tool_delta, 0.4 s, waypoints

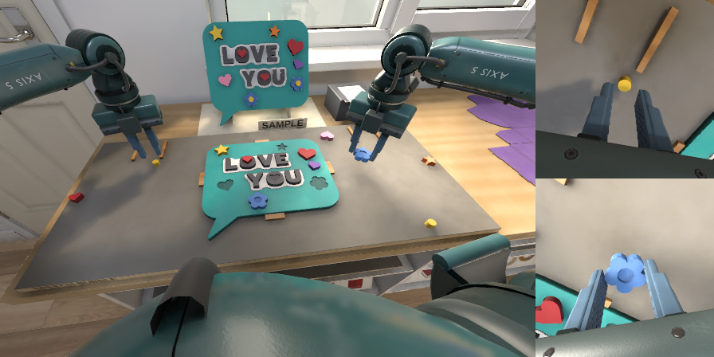R 222 323 379, 1 100 1, 78 0 -62, 39. L -280 330 386, 0 100 0, 93 0 36, 23. Base. Head -16 48. Camera 391, 0 74 67, 100 0 0

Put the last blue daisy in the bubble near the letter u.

R407462503500499540492 L500500500 B500500500
